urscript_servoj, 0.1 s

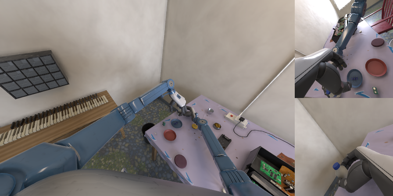R joints 24 19 -16 58 97 -22 -3, 920 -231 799, 41 83 -37, 90 -44 1, 38, tips 22 34 176, 33 93 178, 9 94 177, -13 58 83, -30 57 75. L joints 59 -2 -53 50 78 -84 -73, 771 -153 925, 0 0 -100, 38 93 0, 58, tips 21 -27 177, 34 -106 178, 9 -106 178, -14 -57 93, -30 -56 85. Torso joints 487. Camera 144 10 1609, 75 12 -65, 15 -99 0
servoj([0.4179, 0.3263, -0.2808, 1.0124, 1.6966, -0.3774, -0.0484]) # right
rq_move(183) # right
set_thumb([0.022, 0.034, 0.176]) # right
set_index([0.033, 0.093, 0.178]) # right
set_middle([0.009, 0.094, 0.177]) # right
set_ring([-0.013, 0.058, 0.083]) # right
set_little([-0.030, 0.057, 0.075]) # right
servoj([1.0348, -0.0310, -0.9212, 0.8801, 1.3574, -1.4605, -1.2795]) # left
rq_move(147) # left
set_thumb([0.021, -0.027, 0.177]) # left
set_index([0.034, -0.106, 0.178]) # left
set_middle([0.009, -0.106, 0.178]) # left
set_ring([-0.014, -0.057, 0.093]) # left
set_little([-0.030, -0.056, 0.085]) # left
set_torso([0.487])

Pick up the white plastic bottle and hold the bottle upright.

servoj([0.4163, 0.3615, -0.3313, 1.0530, 1.6897, -0.3516, 0.0173]) # right
rq_move(211) # right
set_thumb([0.025, 0.076, 0.162]) # right
set_index([0.030, 0.072, 0.171]) # right
set_middle([0.008, 0.075, 0.170]) # right
set_ring([-0.014, 0.058, 0.082]) # right
set_little([-0.030, 0.058, 0.073]) # right
servoj([1.0344, -0.0307, -0.9214, 0.8817, 1.3571, -1.4605, -1.2785]) # left
rq_move(146) # left
set_thumb([0.022, -0.027, 0.177]) # left
set_ring([-0.014, -0.057, 0.094]) # left
set_little([-0.030, -0.055, 0.085]) # left
